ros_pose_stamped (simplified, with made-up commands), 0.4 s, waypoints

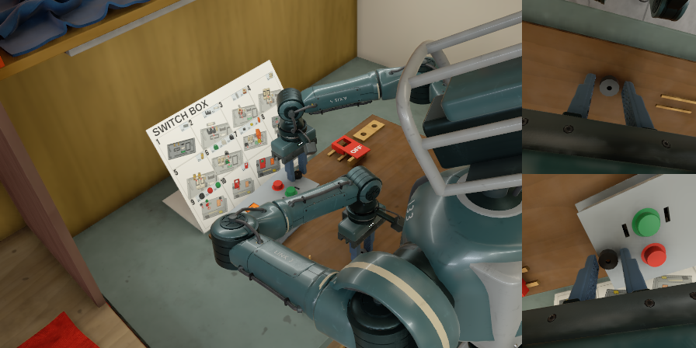R 560 -112 93, 0 0 -100, 7 100 0, 30. L 305 -55 28, 0 0 -100, 1 100 0, 36. Base. Camera -182 577 957, 61 -47 -64, -68 -72 -12
right_pose: {position: {x: 0.5595, y: -0.1121, z: 0.0931}, orientation: {x: 0.035, y: 0.999, z: 0.000, w: 0.001}}
right_gripper: {position: 0.0298}
left_pose: {position: {x: 0.3045, y: -0.0548, z: 0.0281}, orientation: {x: -0.005, y: -1.000, z: 0.000, w: 0.001}}
left_gripper: {position: 0.0359}
base: {forward: 0.0000, left: 0.0000, turn_left: 0.000}

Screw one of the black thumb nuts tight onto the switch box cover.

right_pose: {position: {x: 0.5596, y: -0.1120, z: 0.0931}, orientation: {x: -0.275, y: 0.961, z: 0.001, w: 0.001}}
base: {forward: -0.0001, left: 0.0001, turn_left: 0.000}
